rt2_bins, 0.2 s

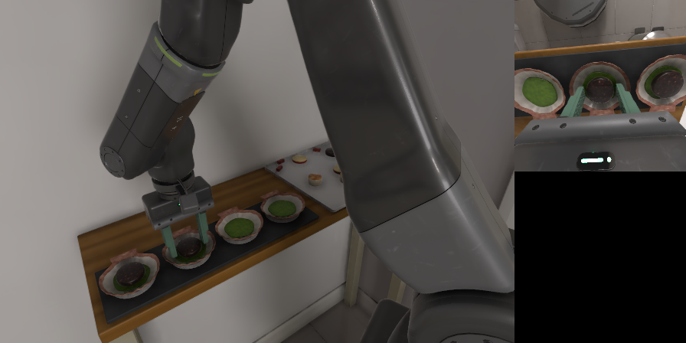R 500 -4 36, 0 0 -100, 34 94 0, 53. Base. Camera 104 265 443, 54 -68 -49, -80 -60 -6

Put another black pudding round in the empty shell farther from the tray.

0 128 127 135 128 128 128 133 128 128 128
